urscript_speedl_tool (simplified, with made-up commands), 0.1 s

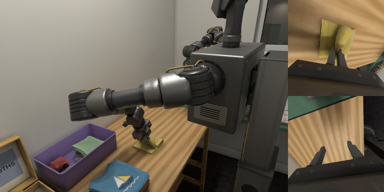R 283 481 1213, -3 100 2, 82 4 -57, 70. L -9 607 872, 24 90 36, 52 -43 74, 8. Base. Camera 662, -2 37 93, 100 4 0

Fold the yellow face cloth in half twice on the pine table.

right: speedl(in_tool([0.000, 0.000, 0.000, 0.00, 0.00, 0.00]), a=5)
right: rq_move(92)
left: speedl(in_tool([-0.001, -0.035, 0.023, -0.12, 0.00, 0.00]), a=5)
left: rq_move(238)
set_base([0.000, 0.000, 0.00])
